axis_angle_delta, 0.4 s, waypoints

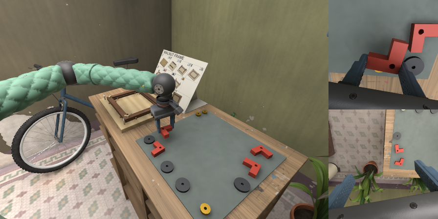R 678 -420 482, 0 0 -100, 0 100 0, 110. L 706 27 64, 0 -1 -100, -91 42 0, 55. Base. Camera 284 -330 519, 64 55 -54, 64 -77 -3

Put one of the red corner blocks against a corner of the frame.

right position: 0.0 0.1 0.0; rotation: -0.99 0.01 0.15 0.1
left position: 0.8 15.4 3.5; rotation: 0.07 0.01 1.00 2.5; gripper: 4.6
